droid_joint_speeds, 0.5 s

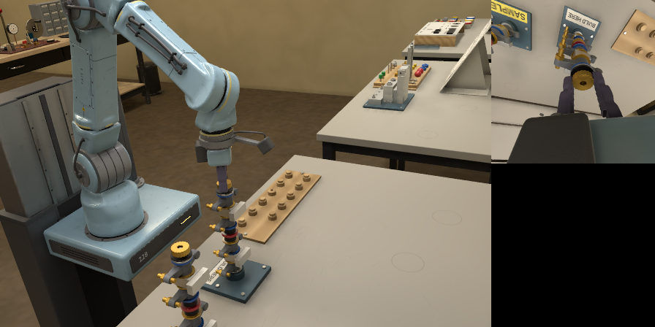R joints 12 11 5 115 -19 64 125, 456 -51 248, 0 0 -100, -52 86 0, 27. Torso joints 542. Base. Camera 911 -698 666, -47 77 -43, 87 49 -9

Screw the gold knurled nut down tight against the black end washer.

[-0.07, -0.02, -0.10, 0.03, 0.04, -0.02, 0.65, 0.76, 0.000, 0.000, 0.000, 0.000]
